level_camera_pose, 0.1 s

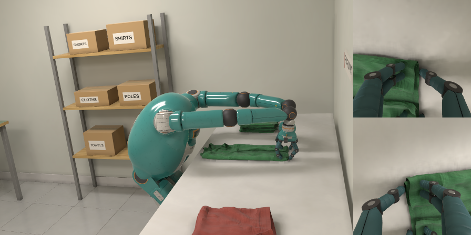R 484 790 1839, -10 99 4, -94 -11 33, 30, tips 0 -24 145, 12 23 147, -12 23 146. L 521 790 1974, -9 99 4, 94 10 -34, 30, tips 0 24 145, 12 -23 147, -12 -22 146. Base. Camera 809, -3 27 96, 99 11 0
R621698710490599504406489533030t500500500i500500500m500500500 L630697743491599504594510466030t500500500i500500500m500500500 B500500500

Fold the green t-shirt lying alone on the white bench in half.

R621698710490599504406489533025t500505499i500495499m500496500 L630698743491599504594510466026t500497499i500503499m500503499
